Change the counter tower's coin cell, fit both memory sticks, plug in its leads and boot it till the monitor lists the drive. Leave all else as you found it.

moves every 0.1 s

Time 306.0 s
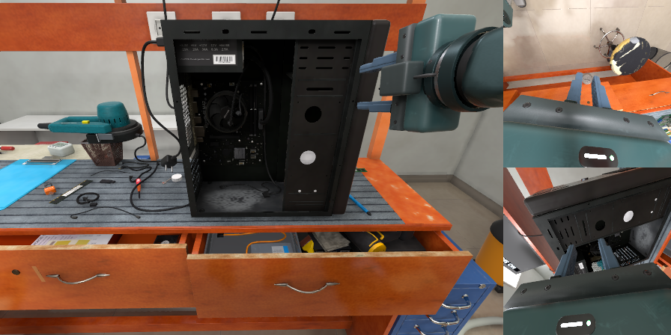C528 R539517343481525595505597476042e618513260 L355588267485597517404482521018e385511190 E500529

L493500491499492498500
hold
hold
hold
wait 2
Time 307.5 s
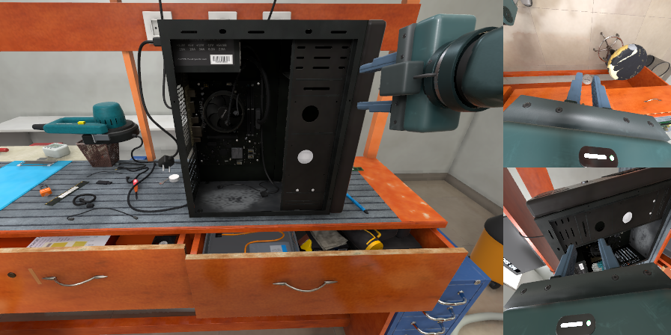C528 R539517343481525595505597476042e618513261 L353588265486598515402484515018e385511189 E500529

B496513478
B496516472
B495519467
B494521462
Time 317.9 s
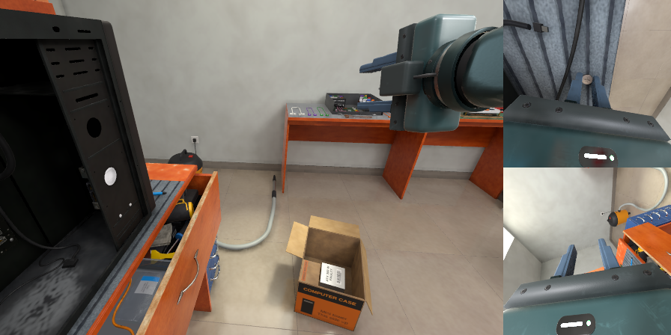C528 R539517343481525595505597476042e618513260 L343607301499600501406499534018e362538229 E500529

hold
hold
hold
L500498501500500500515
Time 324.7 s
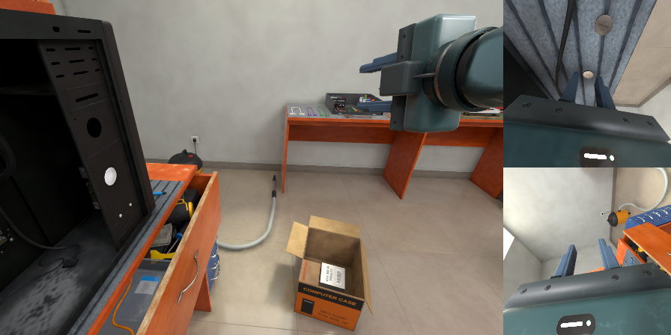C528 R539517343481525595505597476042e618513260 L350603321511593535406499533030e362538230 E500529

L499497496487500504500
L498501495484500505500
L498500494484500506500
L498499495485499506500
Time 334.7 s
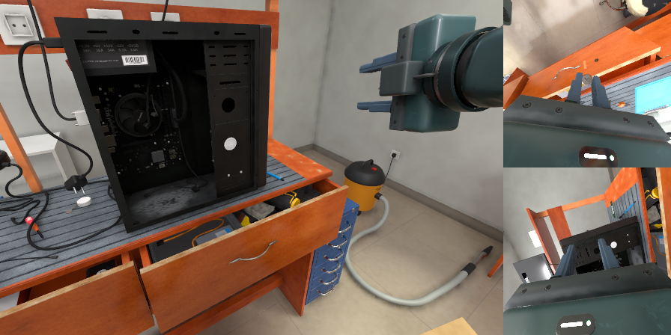C528 R539517343481525595505597476042e616513256 L353586266487597522402484514018e385509191 E500529

B513464563
B512464562
B511465560
B510467558
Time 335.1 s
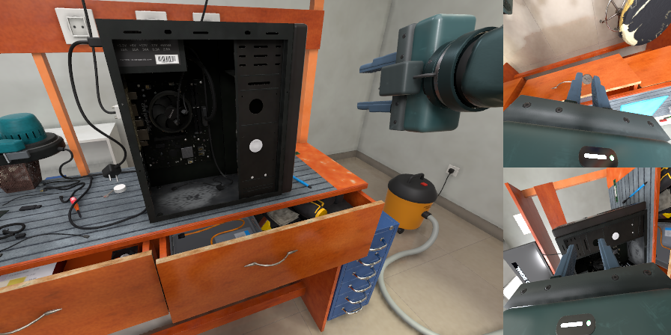C528 R539517343481525595505597476042e617513257 L353586266487597522402484514018e385509191 E500529

B510468555
B510470552
B509472548
B508474544
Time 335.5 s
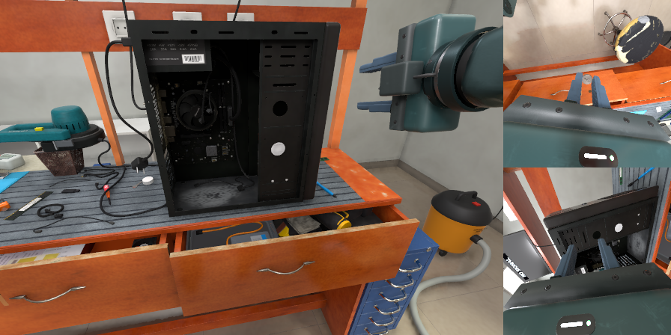C528 R539517343481525595505597476042e617513257 L353586266487597522402484514018e385509190 E500529

B507477540
B506479537
B505481532
B505484527
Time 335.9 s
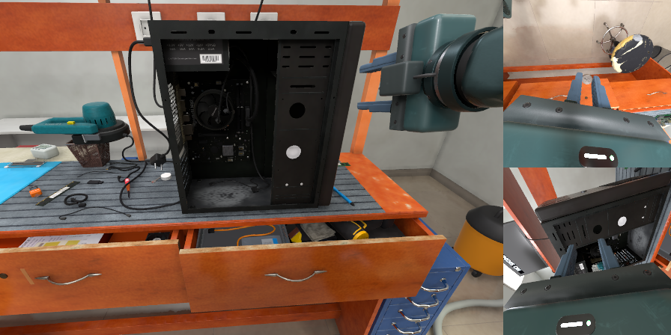C528 R539517343481525595505597476042e617513258 L353586266487597522402484514018e386509189 E500529

B504487523
B503490518
B502492512
B501495507
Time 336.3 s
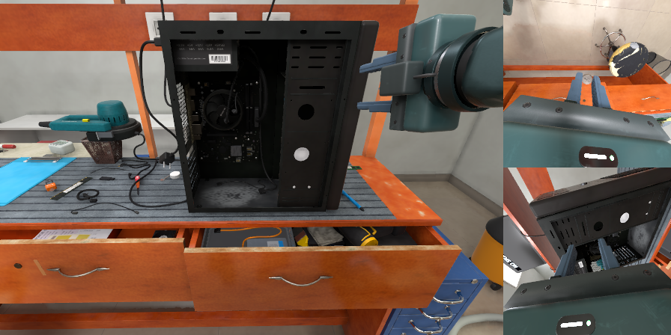C528 R539517343481525595505597476042e617513259 L353586266487597522402484514018e387508189 E500529

hold
hold
R490497502501500500529 L504501507500505502500
R481493506502499501500 L511501516500511505500
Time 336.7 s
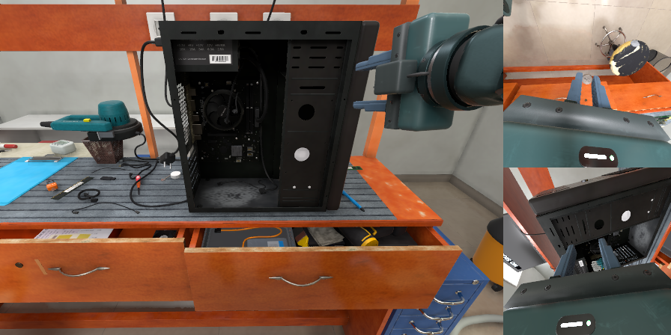C528 R536517343481524595504597477048e617512261 L354586268486596523404482519018e387509189 E500529

R468489512504498501500 L517501526500519508500
R456484515506498501500 L522501534500525510500
R447482517506497501500e459474530 L524502537500527510500
R444480517507497502500e455476529 L524502537500527510500
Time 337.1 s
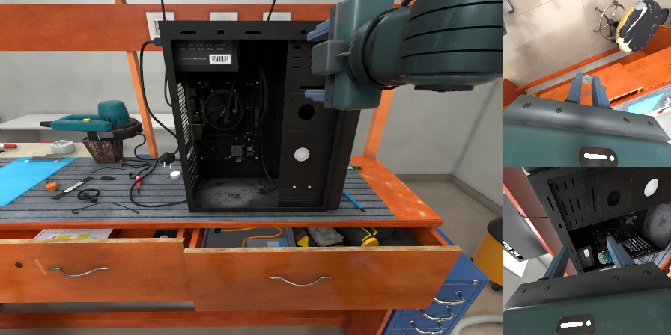C528 R517510350477516596503599485071e603503272 L364587283482594528420469552018e382509195 E500529

R445481517507497502500e455483527 L525502537500527511500
R447482516507497502500e455488524 L527502539500528511500
R448481516507497501500e455491521 L528502540500529511500
R450481516506497501493e456493519 L527502539500529511500
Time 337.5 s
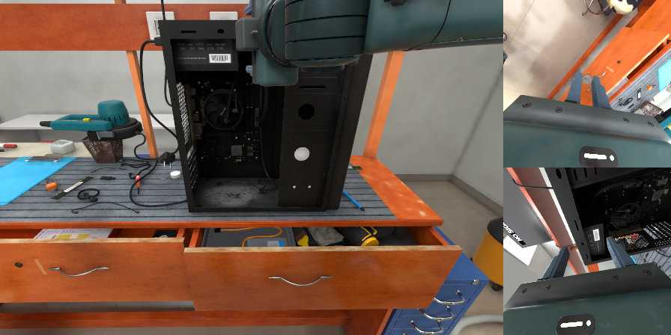C528 R493501357473506596502600495069e583496283 L376587299480591536456458579018e374513207 E500529

R456485518505497502500e461497516 L527502539500529511500
R464488521505498501494 L528502540501529511500
R477493526503499500500 L528502540501529511500
R488497530 L527501538500528511500
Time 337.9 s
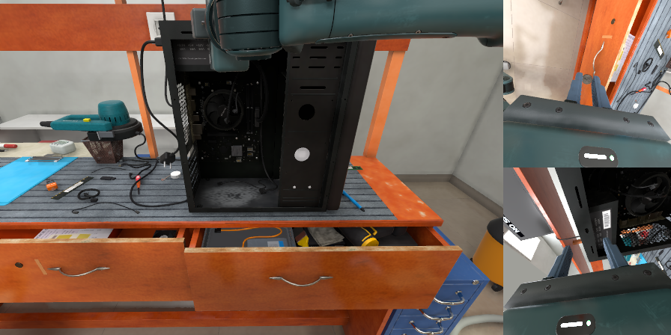C528 R479497367471500596500600500058e568497290 L388588317483588545502454589018e365525223 E500529

R494499530 L527501537500527511500
R495500528 L527502536501526511500
R496500521 L531502535503524512500e503579545
R498500513 L538499535507522515500e513572548
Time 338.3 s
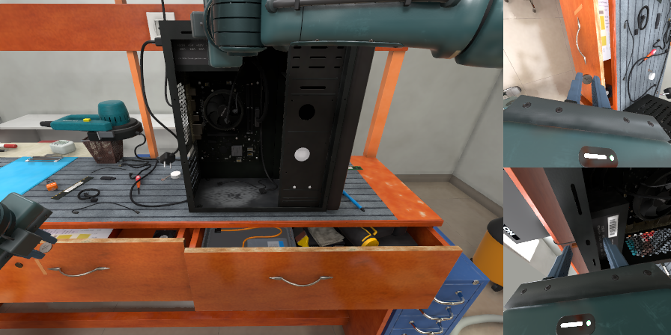C528 R477497378470500596500600500058e562501294 L401589332486583554542456579018e362554242 E500529

R500500506 L547495534512520518500
L553492531516516520500
L556490530519515521500
L557489530520514521500
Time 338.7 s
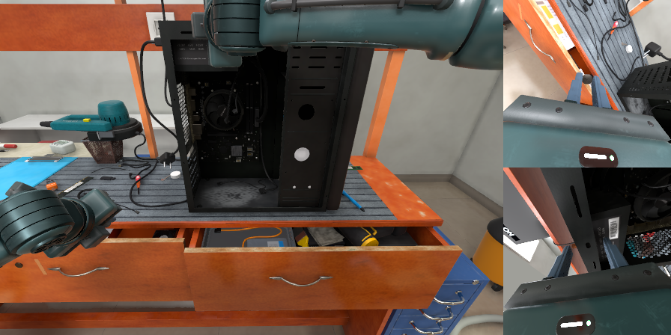C528 R477497379470500596500600500058e561501294 L423585346479562576573458554018e373575263 E500529

L558489530520514520500
L556489529519514520500
L554489527518514520500
R500500500 L553490526518513519500
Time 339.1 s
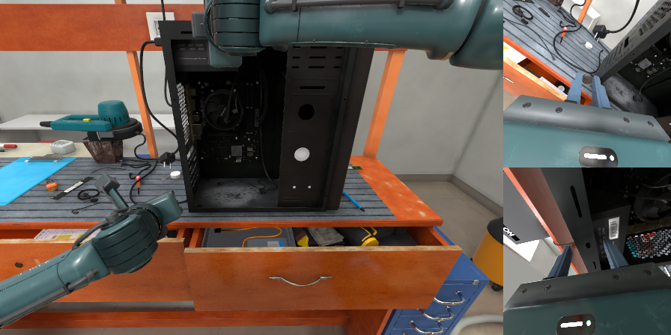C528 R477497379470500596500600500058e561501294 L448580358483532593592472527018e389583279 E500529

L556490527519514519500
L556490527518514519500
L550491529516513517500
L539493531513510514500
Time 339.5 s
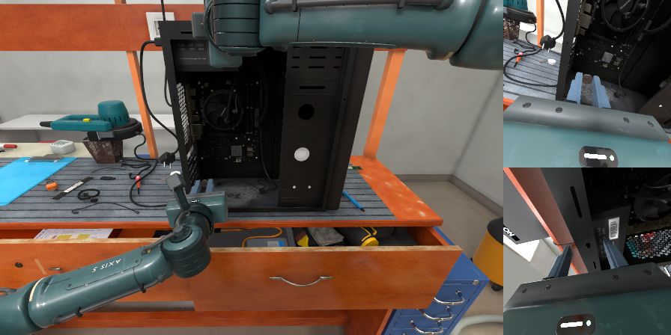C528 R477497379470500596500600500058e561501294 L471576370496504600600494504018e402585289 E500529

L522497535508506508500
L507500539503503503500
L500502541
L497501541
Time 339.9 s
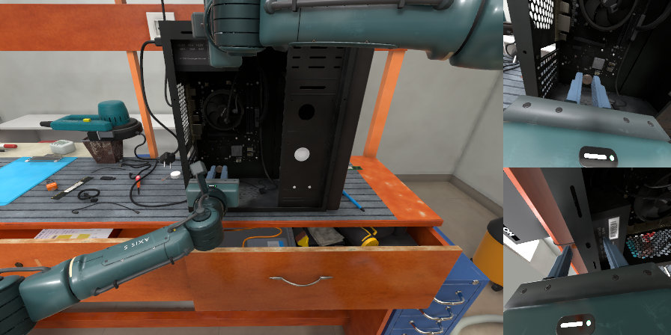C528 R477497379470500596500600500058e561501294 L476576387500499600600500500018e410583294 E500529

L496502540
L496502539
L496502539
L496501539
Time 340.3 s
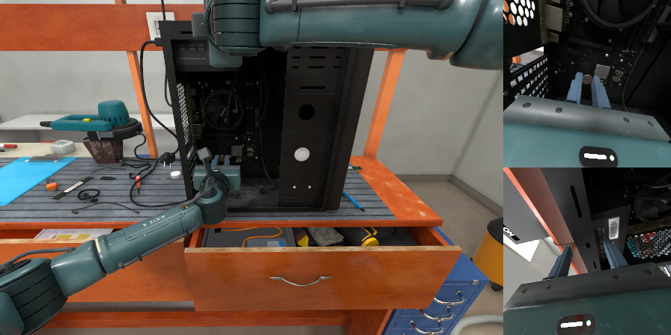C528 R477497379470500596500600500058e561501294 L476576404500499600600500500018e417579299 E500529

L496501531
L496502521
L495501511
hold
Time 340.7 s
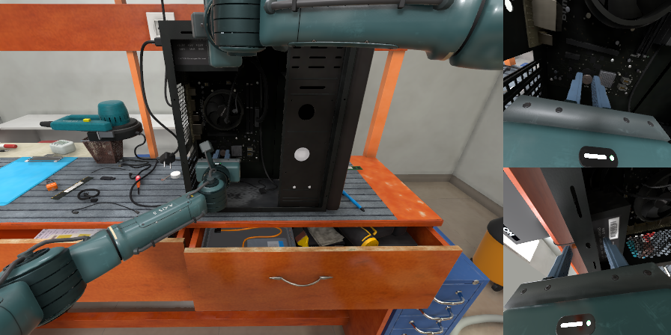C528 R477497379470500596500600500058e561501294 L475576411500499600600500500018e423577302 E500529

hold
hold
hold
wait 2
L499501501
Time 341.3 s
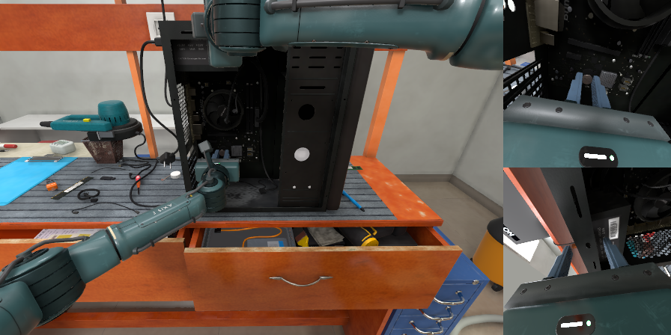C528 R477497379470500595500600500058e561501294 L475576412500499600600499500018e423577302 E500529

hold
hold
hold
R500500500500500500493 L500500503500500500493
L500499507
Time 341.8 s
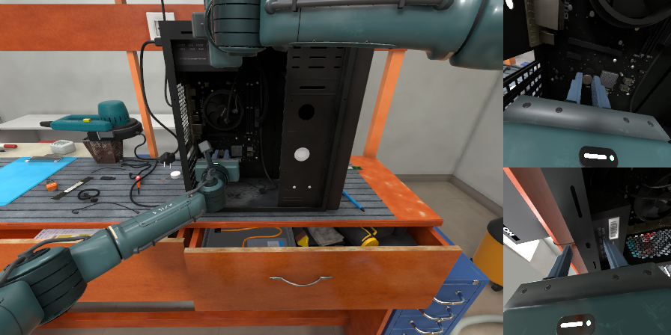C528 R477497379470500596500600500054e561501294 L475577413500499600600499500018e423577302 E500529

L501499509
R500500500500500500493 L501499508
L501499504
R500500500500500500493
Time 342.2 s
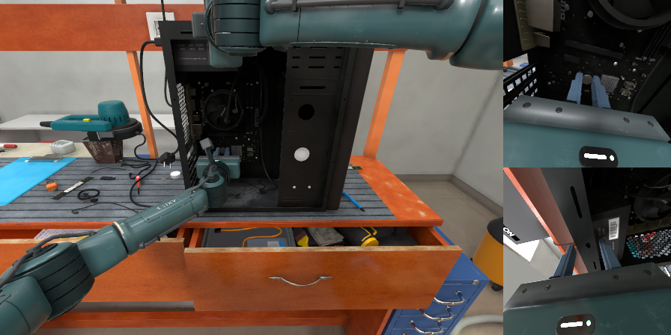C528 R477497379470500596500600500040e561501294 L475576415500499600600499500018e426576303 E500529

hold
R500500500500500500493
hold
R500499500501500500493
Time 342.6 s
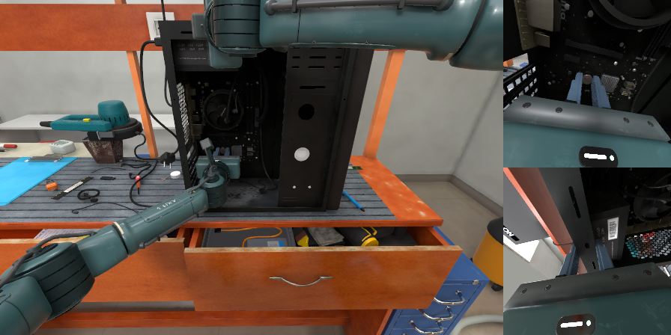C528 R477497379470500596500600500030e561501294 L475576415500499600600499500018e426576303 E500529

hold
hold
R500498500 L500500503
R499498499500500500500 L500500506
R499500499 L499501505
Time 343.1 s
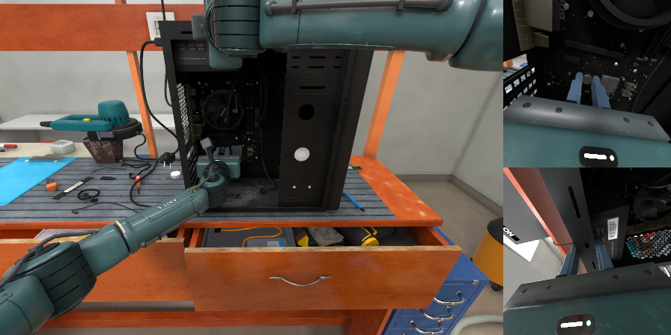C528 R477497379470500596500600500030e561501294 L475576416500499600600499500018e427575303 E500529

R499502498 L499501505
R499503498 L498501507
R499505497 L498501508
hold
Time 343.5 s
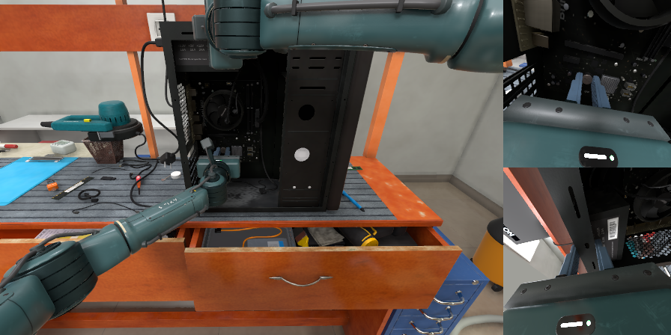C528 R477497380471500596500600500030e561502295 L475576417501499600600499499018e427575304 E500529

hold
R499502498 L498501505
R499499499e499496497 L498501502500500500510
R499498499
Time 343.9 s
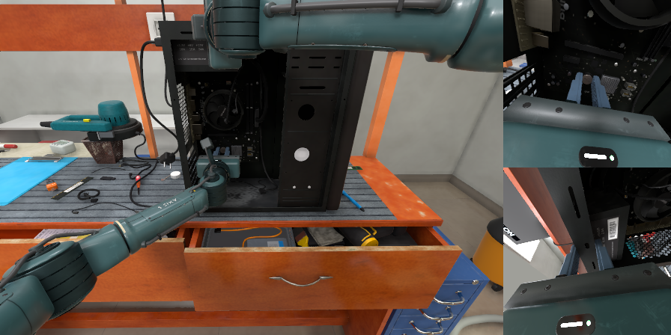C528 R477497379471500596500600500030e561501294 L475576416500499600600499500020e427575303 E500529

hold
hold
hold
hold
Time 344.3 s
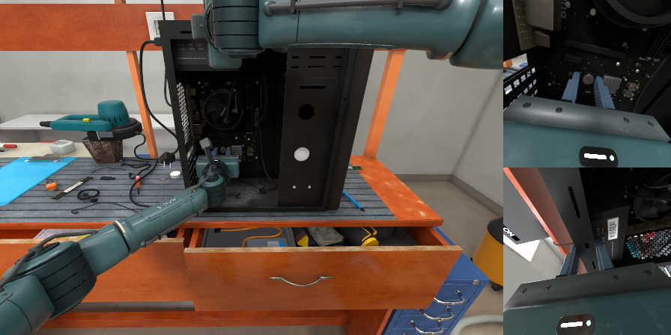C528 R477497379471500596500600500030e561501294 L475576417500499600600499500028e427575303 E500529

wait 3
L500499499
L500499498
hold
L500499499
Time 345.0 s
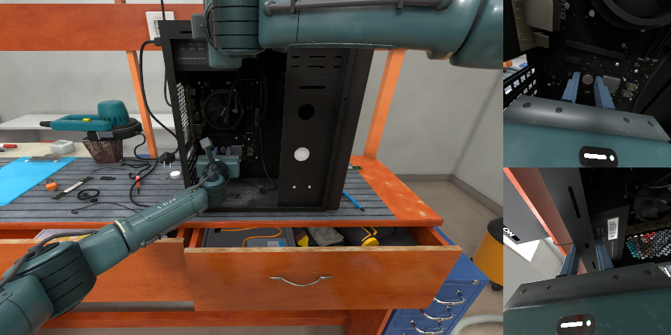C528 R477497379471500596500600500030e561501294 L475576416500499600600499500028e427575303 E500529

hold
hold
R499499499
R499500500500500500530
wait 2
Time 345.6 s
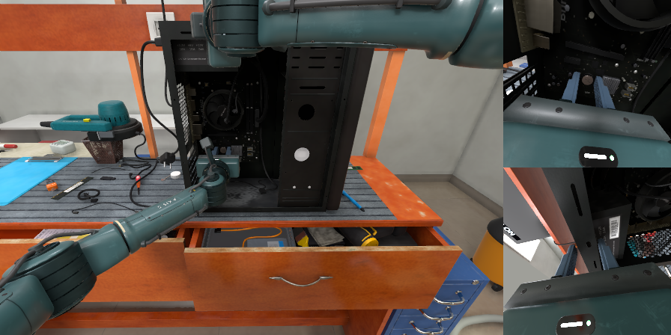C528 R477497379470499596500600501044e561501294 L475576416500499600600499500028e427575303 E500529

hold
hold
hold
hold
hold
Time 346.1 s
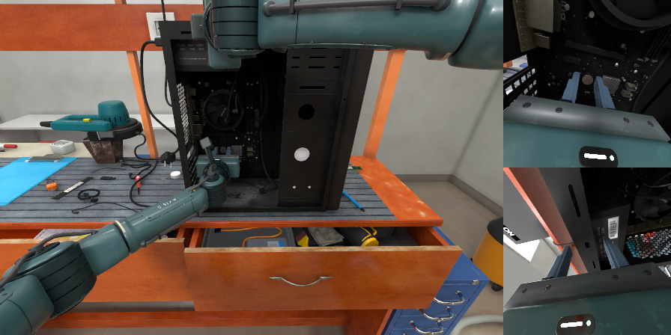C528 R477497379471500596500600500060e561501294 L475576416500499600600499500028e427575303 E500529

R502500489 L500500488
R506500477 L500500475
R512501464498500500500 L500499461e473508490
R519505457495500499493 L501498451
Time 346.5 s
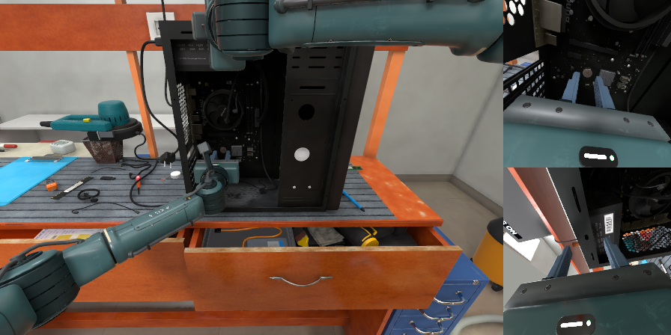C528 R479498370471501596500600499060e566498291 L475576406500499600600499500028e419578300 E500529

R530513464489501497500e532488480 L501499443
R540523477482503495500e534492480 L501499440
R549531486477504494493e537499482 L502497444500499504500
R555536488474504494500e539504483 L505495449500499509500
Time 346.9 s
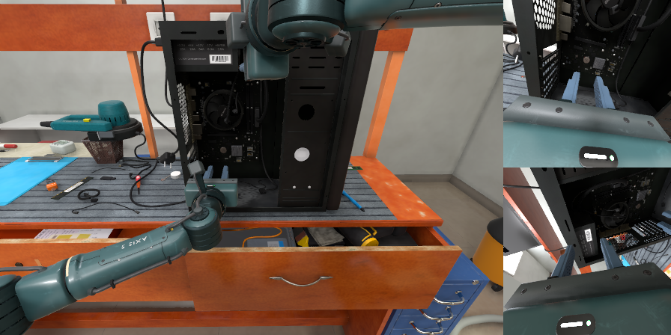C528 R496506358475525593506597476046e581496283 L475575381500499600600501500028e408582294 E500529

R558537487472504493496e537508484 L509490454501500518500
R555537486472503493500e531511487 L511487459501500526500
R550542486471503493500e524513492 L513485463500499530500
R544546485470504494500e517513498 L514485468500499531494
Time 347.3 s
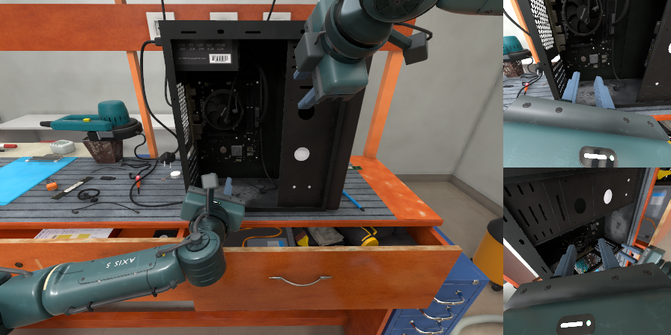C528 R520523352483563576513578438042e595500277 L480570363500499600594535500028e406579295 E500529

R537549484469504494500e510513504 L516488474501501531500
R532550484469504495500e505513508 L517491479502503532500
R530552482468504495500e503515510 L517494485503504532500
R530552481467503495500e501516512 L517495490503505530500
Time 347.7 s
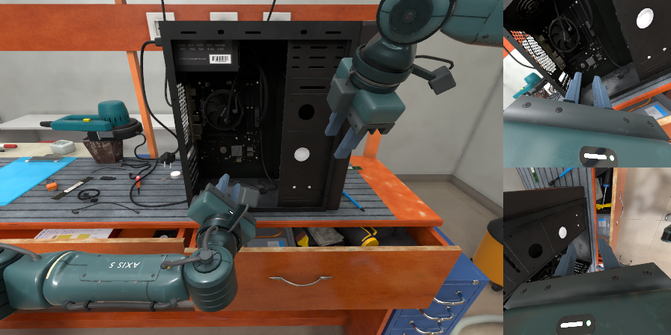C528 R535545345493592539513540409042e599506280 L487566353505497600567574499022e409572299 E500529

R527550481470500494500e500517513 L518496491503506530500
R521546483474496494500e499518514 L518497491503506532500
R508537487483486496500e498516512 L518498491503506531500e509463512
R496529490492476498500e498512509 L517497491502505528500e512450513
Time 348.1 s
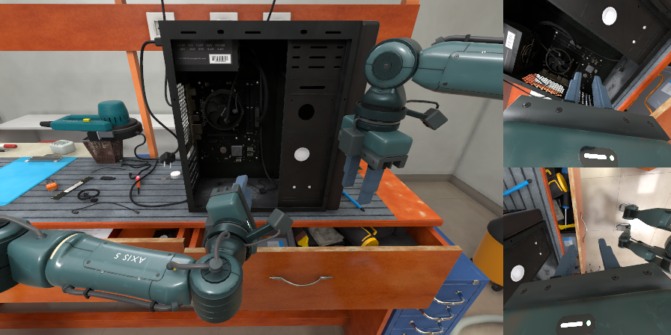C528 R543565338499600502523502403042e599514285 L495565349515496599525597500022e412560304 E500529

R490524492498471499500 L512497493502504522500e514453509
R487522493500469500500 L508498495501503515500e511467505
R486521494500469500500 L504500498500501508500e506483502
R486521495501469500500
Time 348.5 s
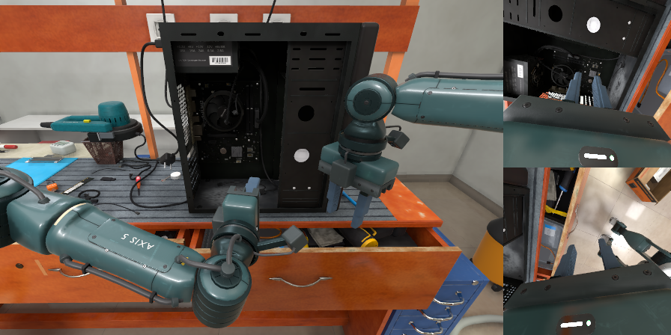C528 R538576334500600500564500423042e598519289 L499565346520499598501600501022e416546307 E500529

R489517495501475500500
R492511497500482500500
R496506498500491500500
hold
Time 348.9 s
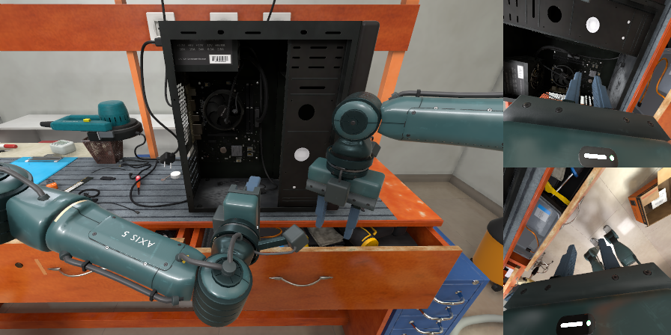C528 R535581333500600500583500444042e597522291 L499564346520499598501600501022e417545307 E500529

hold
hold
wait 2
L500501501
hold
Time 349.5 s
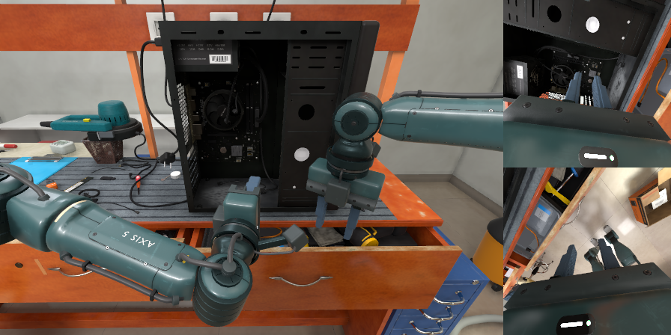C528 R535581333500600500583500444042e597522291 L499564347520499598501600501022e417545307 E500529

hold
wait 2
B500503501
B501506501
B501510501
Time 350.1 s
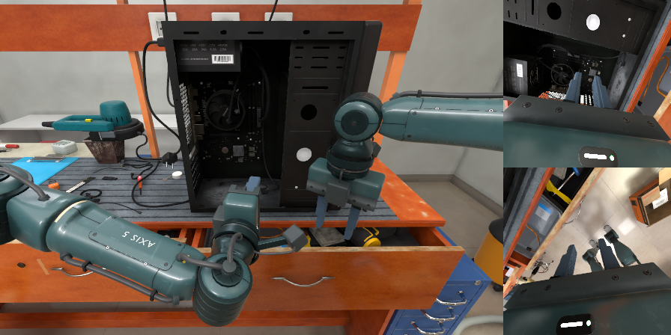C528 R535581333500600500583500444042e598522291 L499564347520499598501600501022e417545307 E500529

B501513502
B502516503
B502519503
B502523503
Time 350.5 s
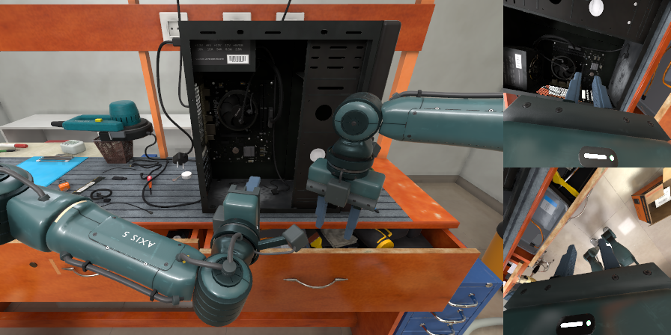C528 R535581333500600500583500444042e598522291 L499564347520499598501600501022e418545306 E500529

B503525503
B503527503
B503529504
B503532505
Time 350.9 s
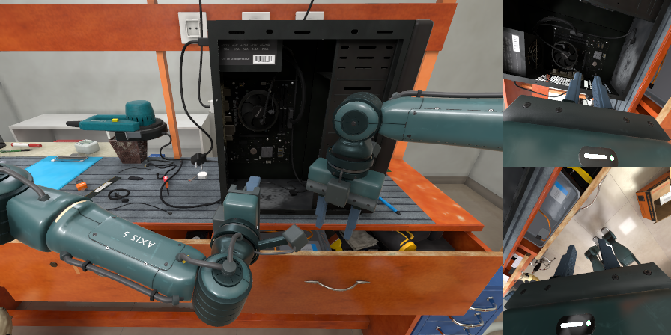C528 R535581333500600500583500444042e599522290 L499564347520499598501600501022e418545306 E500529

B503533505
B503535505
B504536505
B504538505
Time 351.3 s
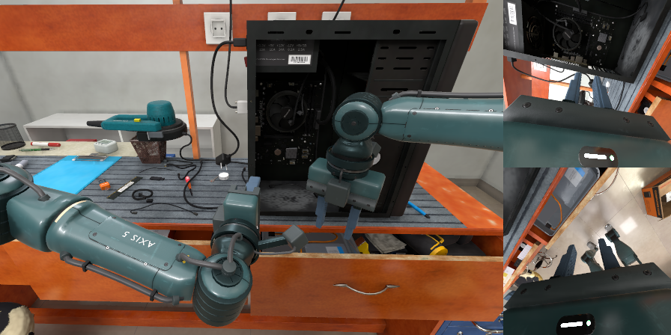C528 R535581333500600500583500444042e599522290 L499564347520499598501600501022e419545306 E500529

B504538505
B504539505
B504539505
B504538505
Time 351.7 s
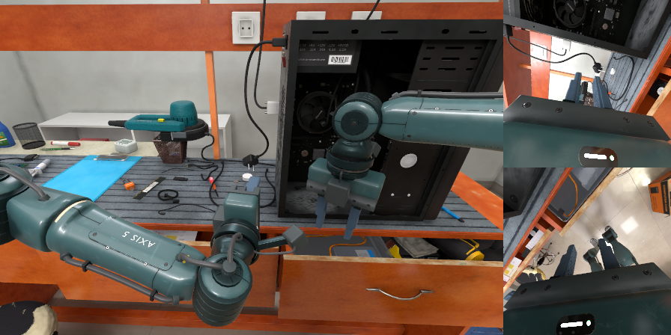C528 R535581333500600500583500444042e599522290 L499564347520499598501600501022e419545306 E500529

B503537505
B503537505
B504537505
B504536505
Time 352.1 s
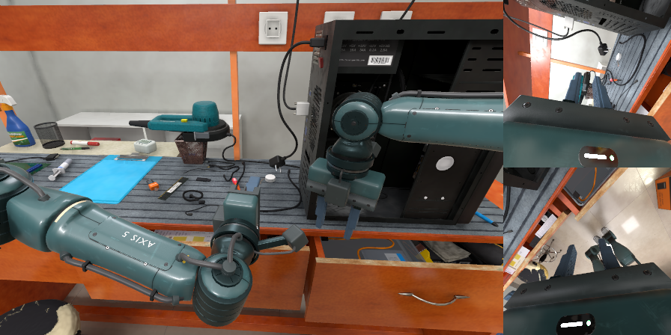C528 R535581333500600500583500444042e599522290 L499564347520499598501600501022e419545306 E500529

B503534505
B503532505
B503530504
B503528503
